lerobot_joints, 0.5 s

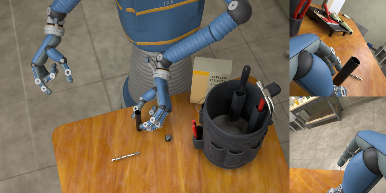R joints 143 -5 -62 144 131 -58 -49, 487 -623 280, 80 24 -55, 9 -95 -29, 51, tips 27 22 198, 27 127 200, 11 70 119, -19 64 106. L joints 96 -6 53 99 10 64 15, 653 -305 74, 31 -82 -48, -94 -35 0, 47, tips 26 -39 198, 42 -111 200, 11 -112 199, -18 -64 106. Torso joints 344. Camera 1625 -503 1782, -53 12 -84, 28 96 -4
{"right_j1.pos": 143.2, "right_j2.pos": -5.1, "right_j3.pos": -62.0, "right_j4.pos": 144.2, "right_j5.pos": 131.4, "right_j6.pos": -58.0, "right_j7.pos": -49.3, "right_grip.pos": 33, "right_thumb_x.pos": 26.9, "right_thumb_y.pos": 21.7, "right_thumb_z.pos": 198.1, "right_index_x.pos": 26.8, "right_index_y.pos": 127.2, "right_index_z.pos": 199.8, "right_middle_x.pos": 10.7, "right_middle_y.pos": 69.9, "right_middle_z.pos": 119.4, "right_ring_x.pos": -18.5, "right_ring_y.pos": 64.4, "right_ring_z.pos": 106.3, "left_j1.pos": 96.0, "left_j2.pos": -6.2, "left_j3.pos": 53.0, "left_j4.pos": 98.8, "left_j5.pos": 9.7, "left_j6.pos": 64.1, "left_j7.pos": 14.6, "left_grip.pos": 30, "left_thumb_x.pos": 26.4, "left_thumb_y.pos": -39.1, "left_thumb_z.pos": 197.6, "left_index_x.pos": 41.9, "left_index_y.pos": -111.4, "left_index_z.pos": 199.6, "left_middle_x.pos": 10.6, "left_middle_y.pos": -112.2, "left_middle_z.pos": 199.2, "left_ring_x.pos": -18.2, "left_ring_y.pos": -64.1, "left_ring_z.pos": 106.1, "t1.pos": 343.7}

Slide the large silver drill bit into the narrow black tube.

{"right_j1.pos": 143.2, "right_j2.pos": -5.1, "right_j3.pos": -62.0, "right_j4.pos": 144.2, "right_j5.pos": 131.4, "right_j6.pos": -58.0, "right_j7.pos": -49.3, "right_grip.pos": 33, "right_thumb_x.pos": 26.8, "right_thumb_y.pos": 21.6, "right_thumb_z.pos": 198.0, "right_index_x.pos": 26.7, "right_index_y.pos": 127.1, "right_index_z.pos": 199.4, "right_middle_x.pos": 10.2, "right_middle_y.pos": 69.9, "right_middle_z.pos": 119.4, "right_ring_x.pos": -18.6, "right_ring_y.pos": 64.3, "right_ring_z.pos": 106.7, "left_j1.pos": 96.0, "left_j2.pos": -6.3, "left_j3.pos": 53.0, "left_j4.pos": 98.7, "left_j5.pos": 9.7, "left_j6.pos": 64.1, "left_j7.pos": 14.6, "left_grip.pos": 24, "left_thumb_x.pos": 26.3, "left_thumb_y.pos": -44.1, "left_thumb_z.pos": 197.8, "left_index_x.pos": 42.0, "left_index_y.pos": -103.8, "left_index_z.pos": 199.8, "left_middle_x.pos": 10.6, "left_middle_y.pos": -105.0, "left_middle_z.pos": 199.4, "left_ring_x.pos": -18.2, "left_ring_y.pos": -64.1, "left_ring_z.pos": 107.0, "t1.pos": 343.7}
